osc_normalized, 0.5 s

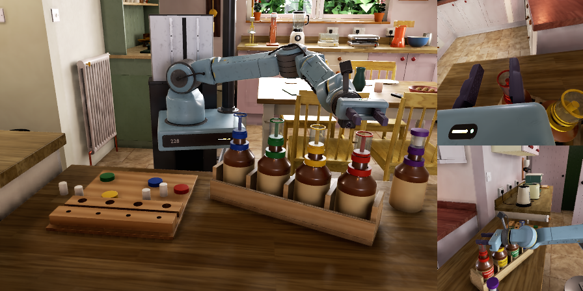R 770 323 253, 98 -18 -7, -17 -98 2, 42. Base. Camera 1453 -63 464, -93 13 -35, 13 99 1

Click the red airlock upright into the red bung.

[-0.010, 0.031, -0.085, 0.052, 0.279, -0.004, 0.51, 0.000, 0.000, 0.000]
